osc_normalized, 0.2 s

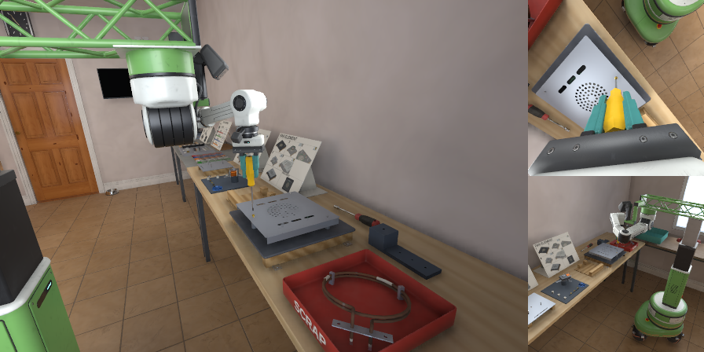R 558 102 243, 0 0 -100, -86 51 0, 27. Base. Camera 291 -669 479, 36 89 -29, 92 -39 -5

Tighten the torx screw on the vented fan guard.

[-0.005, 0.003, -0.066, 0.000, 0.000, 0.000, 1.00, 0.000, 0.000, 0.000]
